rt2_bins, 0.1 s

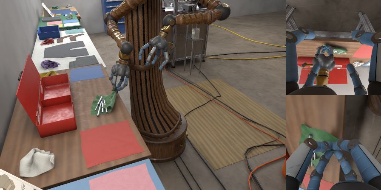R -65 -520 910, -21 -23 -95, 98 3 -22, 8, tips 0 -14 176, 10 -3 174, 0 14 176, -13 0 176. L 121 -369 1070, -29 -38 -88, 94 6 -33, 129, tips 0 75 179, 74 0 179, 0 -74 179, -74 0 179. Base. Camera 715 -1546 1599, -42 75 -51, 88 47 -3

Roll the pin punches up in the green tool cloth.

0 130 131 123 128 128 128 255 128 128 128 128 128 128 128 128 128 128 128 128 128 128 128 128 128 128 85 128 128 128 128 128 128 128 128 128 128 128 128 128 128 128
